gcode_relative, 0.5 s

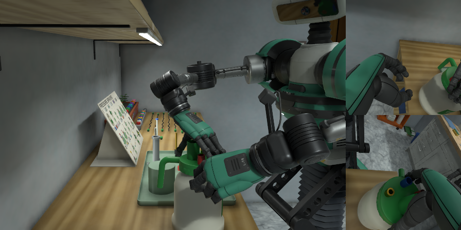R 414 97 189, 1 -4 -100, -71 71 -3, 96, tips 15 -20 119, 21 112 121, 4 113 121, -13 114 118, -28 111 97. L 435 283 211, -4 -73 -69, -100 -1 7, 27, tips 15 -26 124, 24 -68 125, 6 -68 125, -10 -41 66, -21 -39 60. Base. Camera 622 859 474, -17 -96 -20, -98 17 1

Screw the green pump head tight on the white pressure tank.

T1 G91 G1 X0.4 Y-0.5 Z-5.9 A0.0 B0.0 C0.0 S90.1
T1 M100 (thumb) 0.3 28.5 4.4
T1 M100 (index) -0.3 -12.4 3.1
T1 M100 (middle) 0.0 -8.0 1.5
T1 M100 (ring) 0.1 -6.9 1.0
T1 M100 (little) 0.2 -5.8 3.2
T2 G91 G1 X0.0 Y0.0 Z0.0 A0.0 B0.0 C0.0 S27.2
